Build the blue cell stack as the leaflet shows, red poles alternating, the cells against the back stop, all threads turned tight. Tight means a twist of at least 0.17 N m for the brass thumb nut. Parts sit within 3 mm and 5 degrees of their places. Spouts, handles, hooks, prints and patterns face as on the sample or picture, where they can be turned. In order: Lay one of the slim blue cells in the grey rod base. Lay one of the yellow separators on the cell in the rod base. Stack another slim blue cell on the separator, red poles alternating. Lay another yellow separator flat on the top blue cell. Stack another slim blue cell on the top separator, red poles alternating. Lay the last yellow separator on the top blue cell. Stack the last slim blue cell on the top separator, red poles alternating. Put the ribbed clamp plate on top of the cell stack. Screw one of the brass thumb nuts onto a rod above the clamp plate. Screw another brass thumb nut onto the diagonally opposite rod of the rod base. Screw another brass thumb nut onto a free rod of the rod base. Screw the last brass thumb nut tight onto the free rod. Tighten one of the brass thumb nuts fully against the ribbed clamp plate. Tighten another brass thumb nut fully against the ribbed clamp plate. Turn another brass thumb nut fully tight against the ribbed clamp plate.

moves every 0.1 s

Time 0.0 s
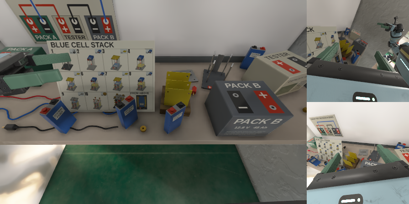C549 R576516312463530588591493540110e649545231 L455541314593508535536477409110e386597250

hold
R500498500 L500498500
R500492499e500493499 L500492500e493488496
R500485499501500500500e500486498 L500484499e490477493
R500479499e500479496 L500479499501500500500e491471493
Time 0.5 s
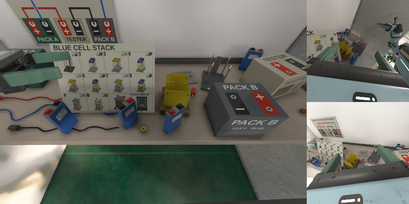C549 R576516313463529588591492540110e649545231 L455540315593507535536478409110e383595250

R500475499e500471494 L500475499e492469495
R500471499500500500500e501466492 L500471499e492467497
R500472499e500467491 L500472499e494469497
R500476498501500500500e500472492 L500476500501500500500e497472496
R500478499e500475492 L500479500e498474494
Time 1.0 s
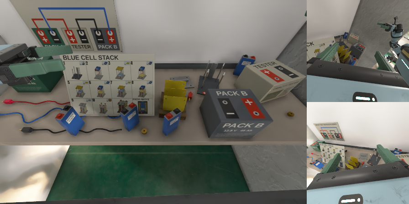C549 R575515318463528589591492540110e649542233 L455539320593507535536479409110e380592254

R500479500e500473492 L500479500e499474494
R501478499e500471490 L500479499e499474493
R500478499e500468487 L499478499e499473493
R500480499e500466485 L499480500e500474493
R499483501500500500500e499458480 L500480500e500473493
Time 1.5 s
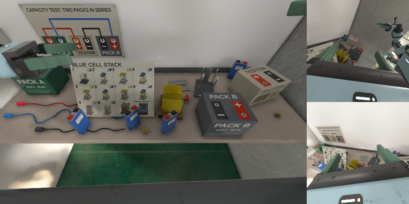C549 R575517326463528589591492540110e649539236 L455541329593507535536479409110e379592259

R500481501e498451475 L500482501e500474491
R500483501e496444473 L500484500e501474490
R499490503498500500500e493442475 L499489501e502477488
R499497504e493453482 L499497503498499500500e501483490
R500504505498500500500e495475492 L500505504e499493494
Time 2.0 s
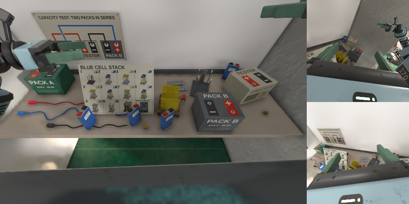C549 R575522340463529588591493540110e646522235 L454547342593507535536478409110e379590267

hold
hold
hold
L500497499
R499499499 B501500498
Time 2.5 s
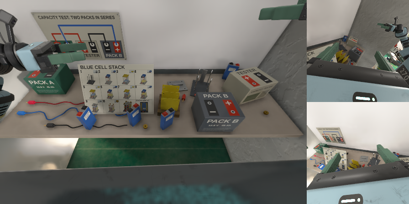C549 R575522340463530588591493540110e645520234 L454547342593507535536477410110e379590266

B509497487
B520492469
B530488453
R503502506 B536486444
B537485443
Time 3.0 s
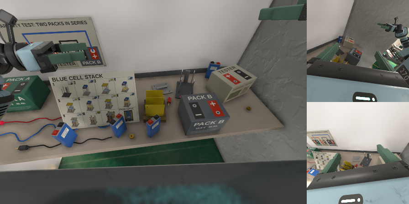C549 R575522340463530588591493540110e645520234 L454547342593507535536477410110e379589265

B532487449
L500498497500500500500 B523491463
L499498496 B511496481
hold
hold
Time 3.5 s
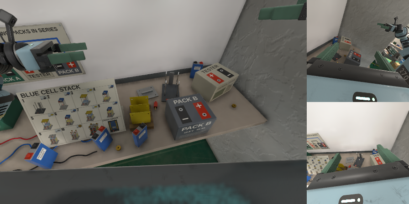C549 R575522340463530588591493540110e645520234 L454547342593508535536477410110e379589266

hold
hold
hold
hold
hold
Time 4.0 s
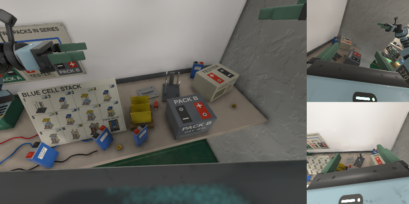C549 R575522340463530588591493540110e645520234 L454547342593508535536477410110e379589265

hold
R500500500 L500500500 B500500507
B501500523
B502501541
B503501552
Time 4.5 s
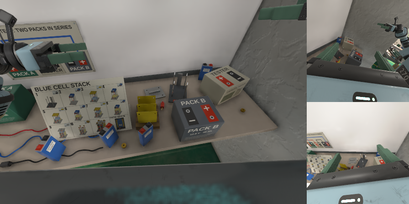C549 R575522340463529588591493540110e645520231 L454547342593508535536477410110e380589268

B503501554
B503500547
B502500532
hold
hold
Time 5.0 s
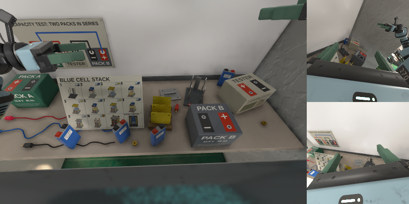C549 R575522340463529588591493540110e645520234 L454547342593508535536477410110e379589265

B500500500
hold
R501502501499501501500
R503503502499501503500
R504504503498502505500
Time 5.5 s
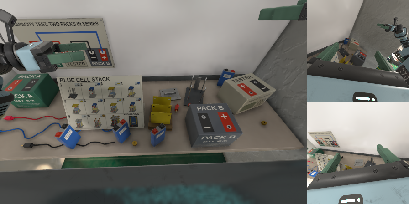C549 R575523340464530588592495539110e645521234 L454547342593507535536477410110e379589265

R506506504497503507500
R507508504496504509500e503509501
R508510505496505511500e502511503
R509512506495505513500e503514503
R509516508494506514500e504517505
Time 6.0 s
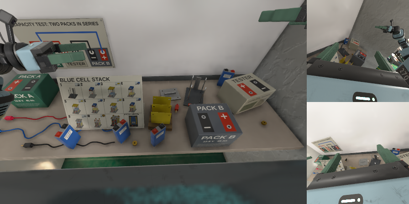C549 R579529343465530589593518531110e647527236 L454547342593508535536477410110e379589265

R509517508493507516500e504520506
R508520509492507518500e503521507
R506522509492507519500
R504524509492507520500
R502525510491508521500
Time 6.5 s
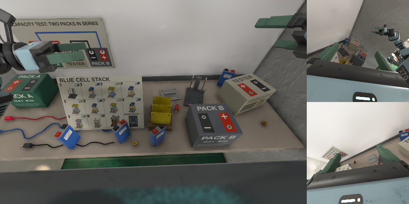C549 R582540347466531589583554513110e648538239 L454547341593507535536477410110e379589265

R499528511490508522500
R496531511489508524500e498528514
R492532511488508524500e497527515
R487532510488508524500e496529516
R483535510488507525500e493530518
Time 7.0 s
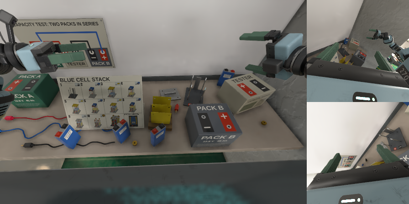C549 R578556353465534587555583490110e647554248 L454547342593508535536477410110e379589266

R478532509488507525500e491528519
R473533508486507525500e489528522
R469531507487507525500e487527523
R465532506486506524500e485526524
R460529504486505523500e483524524
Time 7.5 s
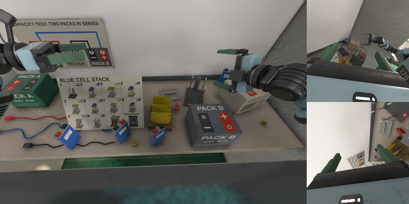C549 R560574357458538582506592460110e641570260 L454547341593508535536477410110e379589265

R457526502486505523500e481522525
R454525500486505522500e479521525
R451524497486505521500e478519525
R450519495487504520500e477516525
R449519492487503519500e476515525
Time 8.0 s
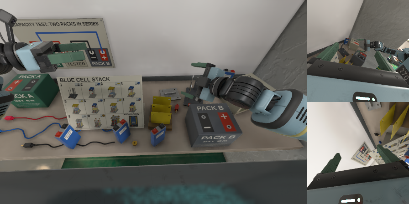C549 R534587356449540576468573440110e629581274 L454547342593508535536477410110e379589265

R449516490487503518500e474513524
R449512488488503517500e473510523
R450511486488502516500e473507522
R451511483489501514500e474506521
R453508482490501513500e474505520
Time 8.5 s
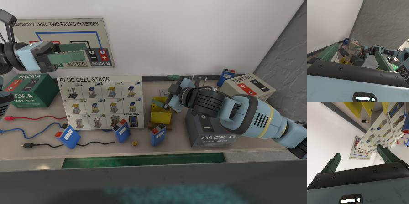C549 R506593348440539569447546428110e614586287 L454547342593508535536477410110e379589265

R456507481490501513500e474503519
R459505481490501512500e475502517
R462504480491501511500e476501515
R465504480492500510500e477499514
R468504480493500509500e479498512
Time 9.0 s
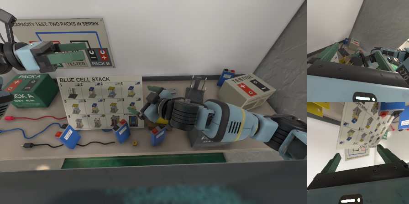C549 R485596338433537564439521424110e600587296 L454547342593508535536477410110e379589265

R471503481493500508500e480498511
R474501482494499507500e482498510
R478503483495499506500e484499508
R481501485496500505500e485498507
R484500487496500504500e487497506
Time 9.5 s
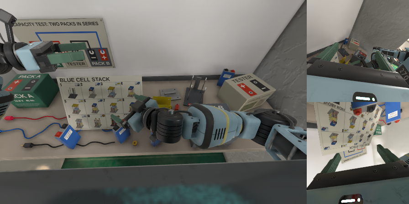C549 R473597328428535560438506422110e590587301 L454547342593507535536477410110e379589266

R487501489497499504500e490498505
R490501492498499503500e493498504
R493501494498500502500e495498503
R496500496
R498501498
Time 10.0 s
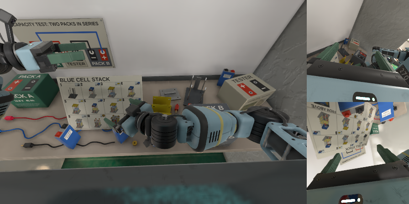C549 R469597325426534558438500422110e586586303 L454547342593507535536477410110e379589266

hold
hold
R500502500500500501483
R501514500
R501529500
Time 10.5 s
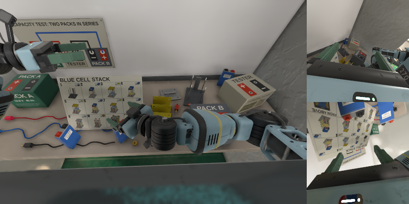C549 R469600325426534558438500422093e586588301 L454547342593507535536477410110e379589265

R501542500500499500500e503520486
R501548500e503521484
R501542499
R500530499
R500516500
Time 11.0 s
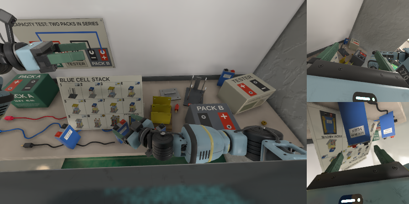C549 R469622325426534558438500421093e587599293 L454547342593508535536477410110e379589265

R500505500
hold
hold
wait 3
R491504501500500499500
R483508503500501499500
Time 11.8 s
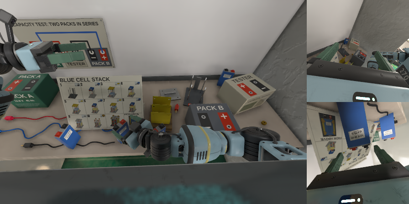C549 R466623325426534558438500421093e586600293 L454547342593508535536477410110e379589265

R482511505
R488512507
R494508504
Re498498503
hold
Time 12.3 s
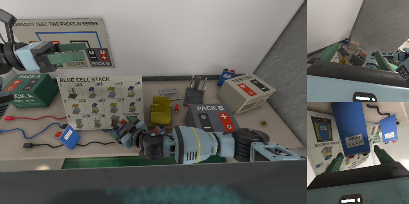C549 R462627327426534559438500422093e580602293 L454547341593508535536477410110e379589265

R500500500500500500467
hold
hold
hold
hold
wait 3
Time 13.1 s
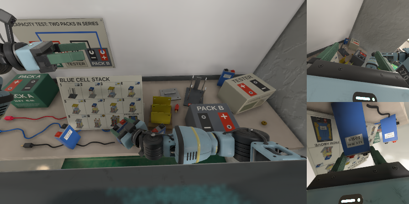C549 R462627327426534559438500422069e580601293 L454547341593507535536477410110e379589265

R500489500
R500478500500500499500
R500466499503499496500
R502463496505498492500
R504462494506497488500e497464524
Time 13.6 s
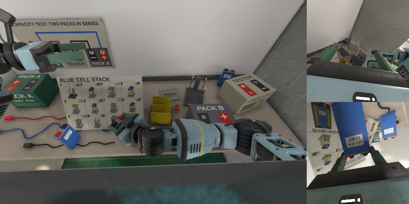C549 R463616326429538559439507421069e580594299 L454547341593507535536477410110e379589265

R508462493507496485500e497459525
R513463495508495484500e501457522
R518467497508495485500e506457519
R523468501508494485500
R527472505507494484500
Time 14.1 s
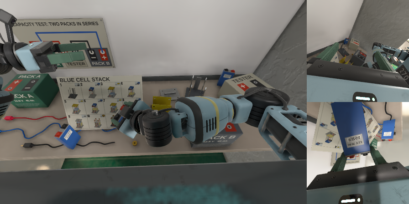C549 R470600324436550559450532419069e582570310 L454547341593507535536477410110e379589265

R530475509507494484500
R532480512506494484500
R533484515506493484500
R534487517506492484500e526462494
R535491518505492484500e525465492
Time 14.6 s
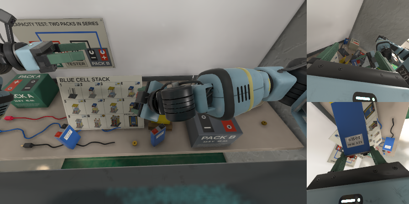C549 R489589330447563557477554419069e594549310 L454547341593507535536477410110e379589265

R535494519505492483500e523470490
R534497520505492483500e520475489
R533498521505492484500e518477489
R533502522504491484500
R533503522503491483500
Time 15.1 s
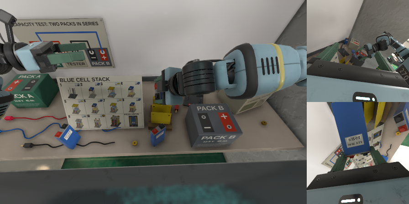C549 R507589342459573554508562422069e606536304 L454547341593508535536477410110e379589265

R532503523503491483500
R531505523503490483500
R531507523503490484500
R531507524502490484500
R530509524501489484500e500491498
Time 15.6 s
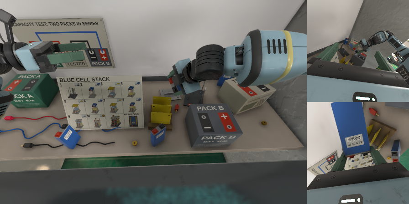C549 R524593355472582550540557428069e611532301 L454547341593508535536477410110e379589265

R528509524501489484500e498492499
R528510524501489484500e497496501
R528510524501488484500e495498502
R528512524500488484500e494501504
R527511525500488485500e492501505
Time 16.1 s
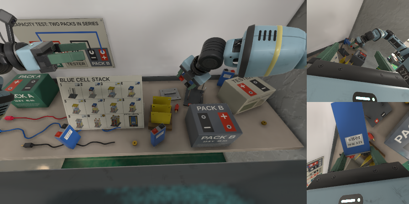C549 R538599367484588544566543438069e609530302 L454547342593508535536477410110e379589265

R526515525499488485500
R525513526499488485500
R524514525499488485500
R523516525498488486500
R521517525497488486500
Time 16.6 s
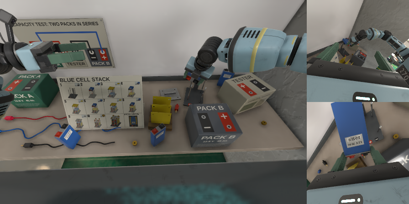C549 R553609383500593537589517457069e602535307 L454547342593508535536477410110e379589265

R519517524498488487500
R514514519499490489500
R510510513499493492500
R505504506
R501500502501499498500
